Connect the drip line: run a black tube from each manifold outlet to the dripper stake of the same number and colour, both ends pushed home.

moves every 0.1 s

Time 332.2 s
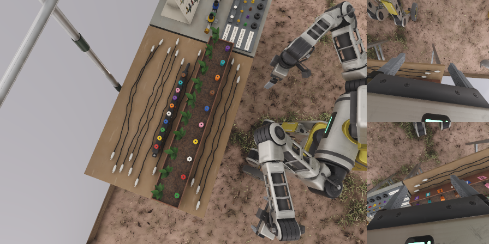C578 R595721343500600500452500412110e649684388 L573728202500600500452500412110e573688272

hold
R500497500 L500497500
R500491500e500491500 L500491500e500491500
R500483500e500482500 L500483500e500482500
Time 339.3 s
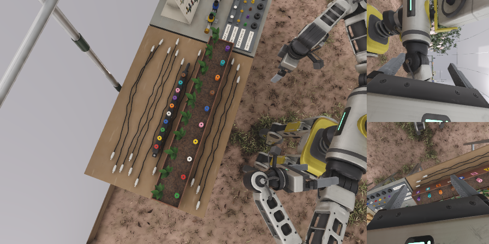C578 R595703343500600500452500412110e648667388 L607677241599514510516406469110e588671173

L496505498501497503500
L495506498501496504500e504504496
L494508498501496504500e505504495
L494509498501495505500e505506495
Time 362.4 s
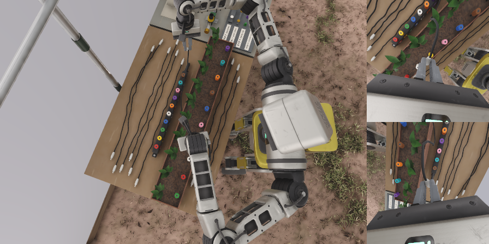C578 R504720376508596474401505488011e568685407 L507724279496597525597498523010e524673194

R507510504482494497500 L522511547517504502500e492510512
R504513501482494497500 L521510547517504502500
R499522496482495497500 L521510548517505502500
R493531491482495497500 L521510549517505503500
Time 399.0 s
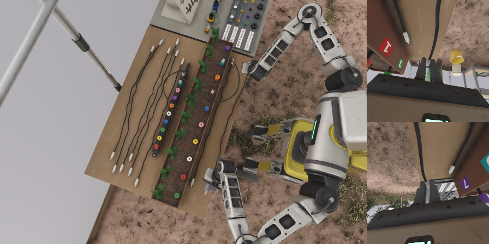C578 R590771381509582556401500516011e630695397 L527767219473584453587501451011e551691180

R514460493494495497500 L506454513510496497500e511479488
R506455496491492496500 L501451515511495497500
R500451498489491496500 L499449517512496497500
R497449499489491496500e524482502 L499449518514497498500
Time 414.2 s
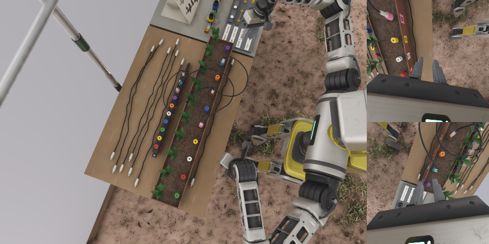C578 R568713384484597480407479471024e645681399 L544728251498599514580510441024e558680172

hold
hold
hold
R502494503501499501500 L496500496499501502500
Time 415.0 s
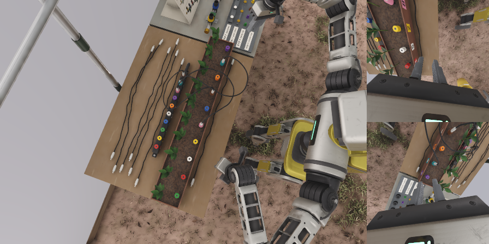C578 R572705390477597489411474463024e650681399 L536729242486599505577515437024e560681170

R512496514513493505500 L476516469490501509500
R508514510514495504500 L477525472489501509500
R504530506514497503500 L478533477488501508500
R500542504513500501500 L477538484488502508500e493506505
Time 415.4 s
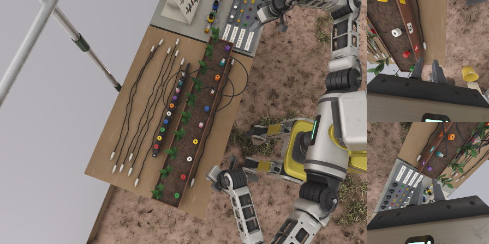C578 R576713394471596508415478452024e657685399 L526742231473596489574513434024e562685168

R497547502512503501500 L476541490489503509500
R496550501511505502500 L475544494489504510500
R495551501510506502500 L475545495489504510500
R494552501510506502500 L477543496490504510500
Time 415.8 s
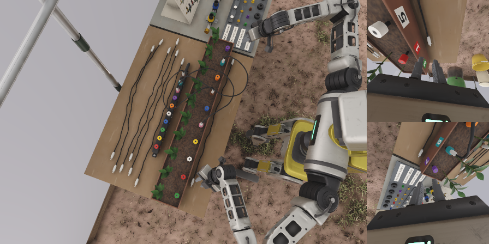C578 R573735395471592526412485455024e659690400 L515761228459588475568511428024e555690174

R494552501510506502500 L480541497492504509500
R495552501510506503500e483505500 L485537498494503506500
R495551500510506503500 L490531498496502504500
R495549501510506502500 L495522499e494506510
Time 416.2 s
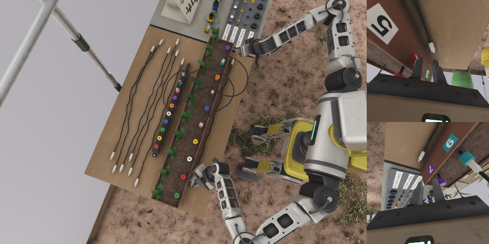C578 R571759395471586542408488462024e652692400 L509776226451582470564510424024e550697181

R495548501509505502500 L499513500
R496541501506504502500 L500506501500500500500
R498533500504503501500 L501503500
R500523500
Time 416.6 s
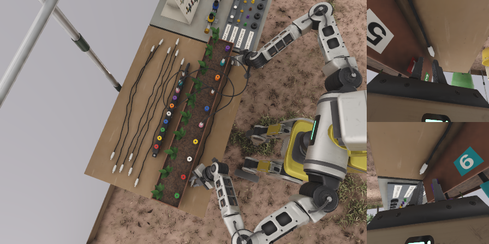C578 R570776395473582551407490466024e641698399 L509779227451581470564511424024e549697182

R500514500
R500507501
R500503500
hold
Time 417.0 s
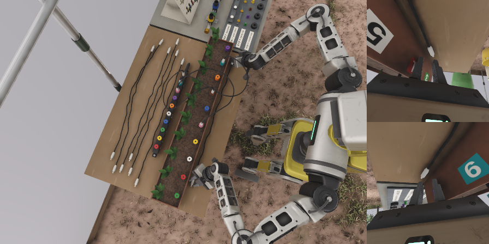C578 R570779395472581551407490466024e640700399 L509779227451582470564511424024e549697182

hold
R500500500
hold
R500500500500500500519 L500501501500500500512
R500502500 L500502502
R499505500 L499503505
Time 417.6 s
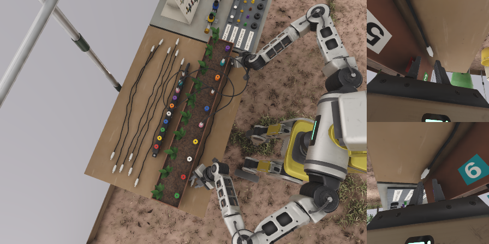C578 R570779395472581551407490466024e640700399 L510779226451581469565510424035e549697183

R499509500 L500506509
R499512500e495502499 L501509512
R496514500e492503498 L500512511
R496516502e492504498 L500513510
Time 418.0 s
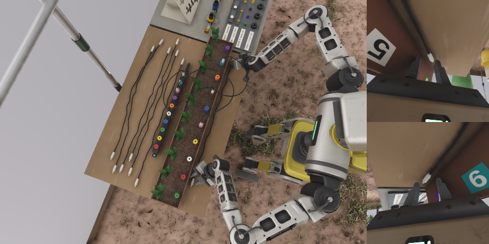C578 R570783394472581551407489466042e638701399 L511782230450581470564511424035e547699186

R496514503 L499514507
R497509504 L497513504
R497507504 L496510501
L496508500
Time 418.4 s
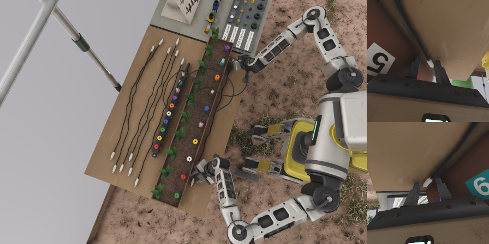C578 R570786394471581551407489465042e637702398 L512785232450581470564511424035e546701189

hold
hold
hold
R497504503500501499460
R496504503500501499460
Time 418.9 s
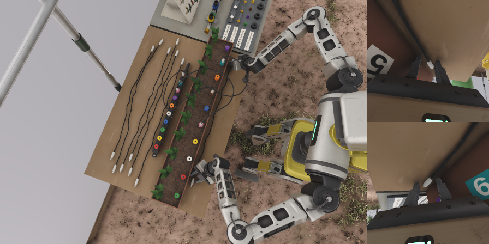C578 R570786394472581551407489466030e637702398 L512786232450581470564511424035e546701189

R497504502500500499470
hold
hold
hold
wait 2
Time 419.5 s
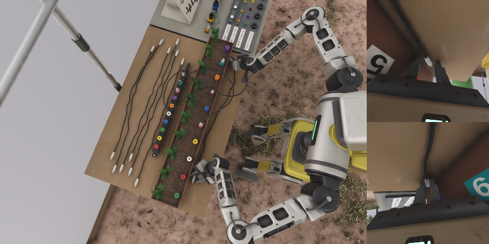C578 R569786395471581551407489465011e636702398 L512786232450581470564511424035e546701189

L496503499500500500465
hold
L498503500
hold
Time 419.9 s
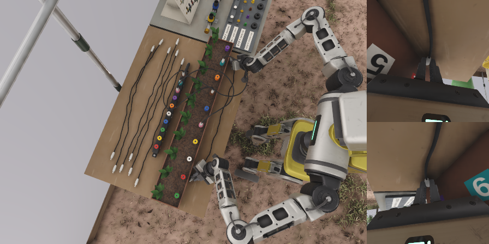C578 R569786395472581551407489465011e636702398 L511786232450581470564511424011e546701189

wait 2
R501503501
L500502500
R503499500 L502498499500499499500
R505494499 L506491498
R511487498499503500500 L515484498501497498500
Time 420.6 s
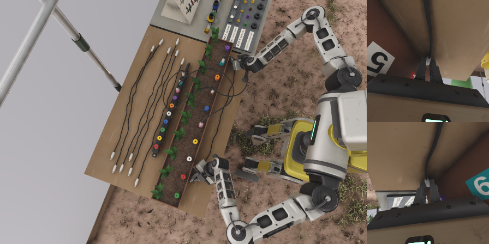C578 R570785395472581551407490466011e638702399 L512784231451582470565511424011e546701188

R520481495497505499500 L527480498503493496500
R529480492496508499500 L537480498504490494500
R538480491495511498500 L545481497505488493500
R539478490493513498500 L544478497506487493500
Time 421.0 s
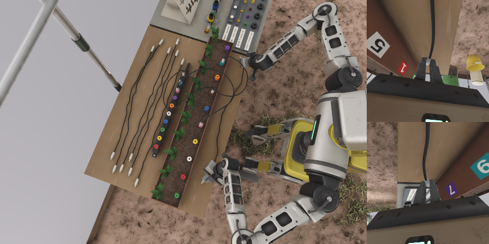C578 R583776391480585549403490478011e648699400 L527776230462587469575509435011e550698182

R535473491492514497500 L536472497506486492500
R525466494493514497500 L524463499506486491500
R514459497493514497500 L511455500506487492500
R506454498492515497500 L502451500505488492500
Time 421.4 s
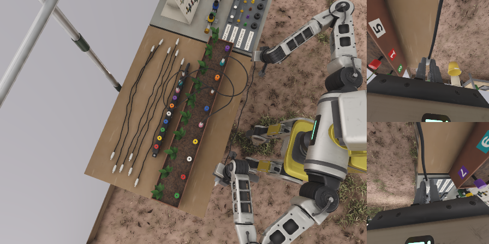C578 R594761388492590542400492500011e660695400 L538759230479593472588505452011e554692175

R500451498491514497500 L497451500504490492500e507480493
R495452494489511498500 L491456501501495493500
R491454488488508500500 L485464502497502495500
R487458482486504501500e489486500 L479472503494509496500
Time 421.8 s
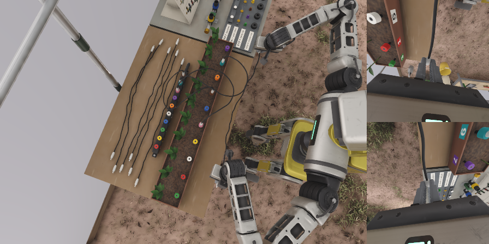C578 R593740385500596527402495518011e658691400 L535740230490595472591497459011e555685175

R483462478484500503500 L474478503492514496500
R480463476483498505500 L472481502491516496500e490482520
R479463477482497506500 L471481502490516496500e493474520
R478462479482498506500 L473480503492516497500e496472520
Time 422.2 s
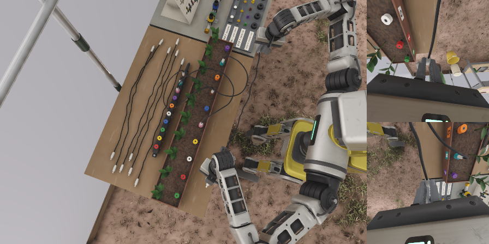C578 R584723375493600502402493517011e653685400 L523731231489592462579484440011e551677184

R477461481482499506500 L476480503494515497500e499476516
R478462483483499506500 L483479502499513496500e502484506
R481466485485499506500 L493478501506509495500e506493494
R485473488488499505500 L502478500512506494500e510498485
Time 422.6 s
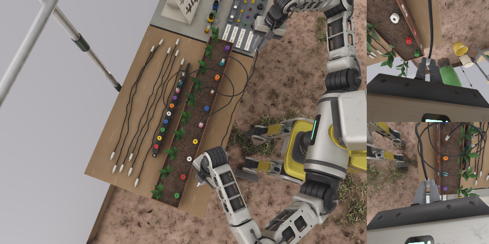C578 R575706368485596476402489518011e647681399 L516721232488592463565479427011e552669186

R489481491492499503500 L507477500515503493500
R493489495495500502500 L509476501517502493500
L510476501517502492500
L511476501517502492500
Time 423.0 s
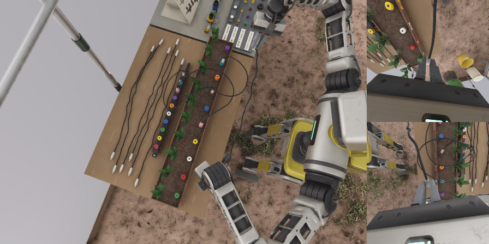C578 R571700365482593468403487518011e645680399 L519711232497599487560492420011e557670178

L511476500518502492500
L510477500517502493500
L509478500516502493500
L508481500513502494500
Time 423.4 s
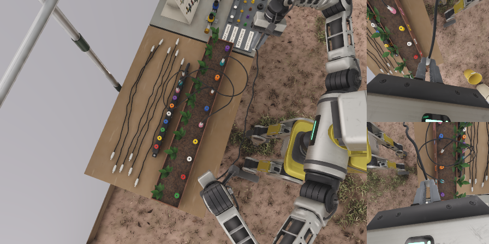C578 R572701365482593468403487518011e645680399 L524700232508599514557507418011e561672172

L506487500509501496500
L503493501505500498500
L501498501502500499500
L500500500
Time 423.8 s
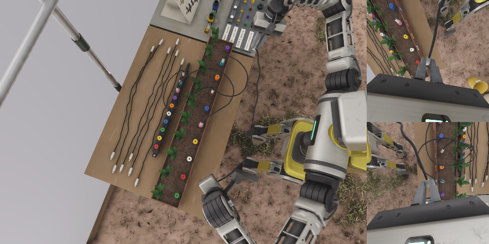C578 R572701365482593468403487518011e645680399 L526696233512597523557512418011e562673171

hold
hold
hold
hold
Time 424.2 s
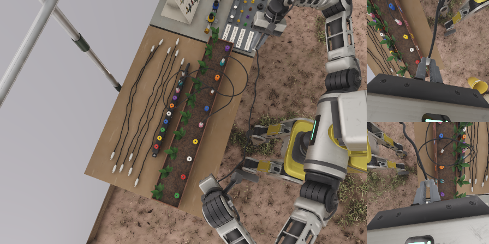C578 R572701365482593468403487518011e645680399 L525696233512597523557512418011e562673171

hold
hold
B501500499
B509500491
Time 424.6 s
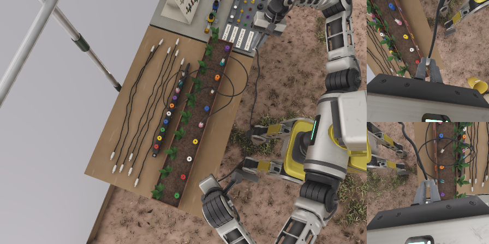C578 R572701365482593468403487518011e645680399 L525696233512597522557512418011e562673171

B522500476
R498501502 L497501502500500499500 B536499459
B547498446
R499501502 L499501503 B554497438
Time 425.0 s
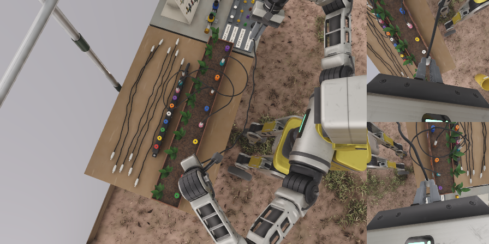C578 R570701378478593471405487529011e647680403 L509696252515597521547512413011e538673186

L500500502 B557496435
R501500501 B554496438
B547497446
B536499458
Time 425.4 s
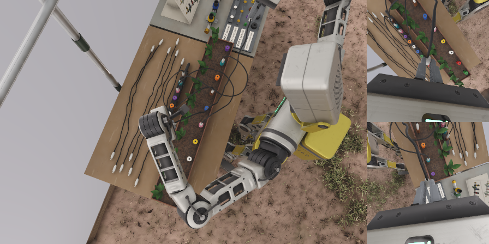C578 R570701401473593475412487547011e650680410 L486697289519597517530511405011e503673218

R501499498 B522500473
R500499497 L501499497
hold
L502499497
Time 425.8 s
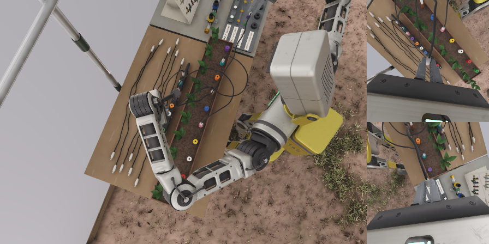C578 R571701406472593476415487551011e652680412 L482696297520597517525511404011e495673227

hold
hold
hold
hold
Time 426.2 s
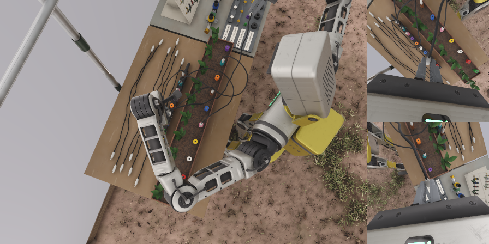C578 R571701406472593477415487551011e652680412 L482696297520597517525512404011e496673226

hold
hold
hold
hold
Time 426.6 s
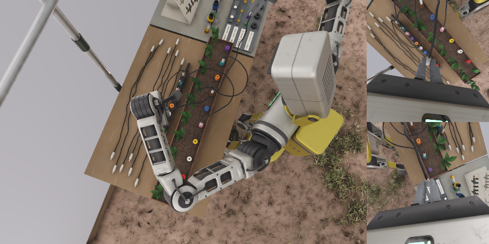C578 R571701406472593477415487551011e652680412 L482696297520597517525512404011e495673226

hold
hold
hold
hold
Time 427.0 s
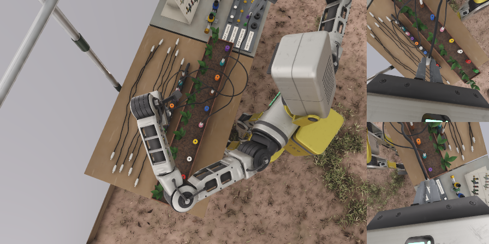C578 R571701406472593477415487551011e652680412 L482696297520597517525512404011e495673226

hold
R496504499497500501500 L501502500501501498500
R490509498494499502500 L503505500502502495500
R482516495490498503500 L505510499502504491500
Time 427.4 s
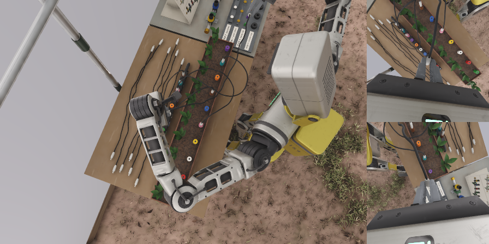C578 R569702405471592472415488551011e651681412 L483697297523596518524512404011e495674226

R476522492487498504500 L507514499503505488500
R473527491484498505500 L508516499504506485500
R474531490482498506500 L509517499505507484500
R480537492482498506500 L509518500505507484500
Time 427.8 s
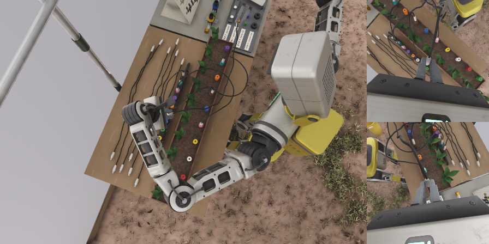C578 R558714402466580451414494550011e646687414 L487704296545587520518513402011e494679225

R488542495482499506500 L509517502505507483500
R495545498483500506500 L507516510505505483500
R499546500486500505500e501520500 L504514520504503483500
R500541501491500504500e498516500 L501511533503501483500
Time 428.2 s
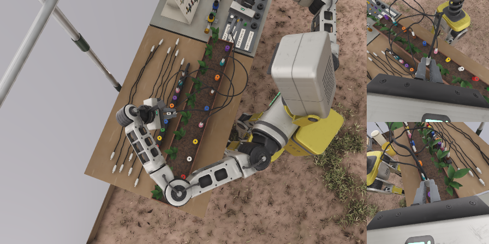C578 R555734400461562432413499550011e645697415 L489711301567571521514516402011e492684230

R500533501495500502500e497512500 L498508543502499482500
R501522500 L496508548502498482500
R500513500499500500500 L496509549502496483500
R500506499 L497515544500495487500e495513543
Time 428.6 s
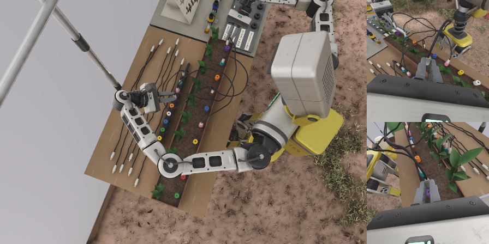C578 R555744401459558429413500550011e644701415 L488715321583549525521514403011e486688250

R500503500 L497523537498493491500e498512534
L498534527496491497500
L498543519494489502500
L498548513493488505500
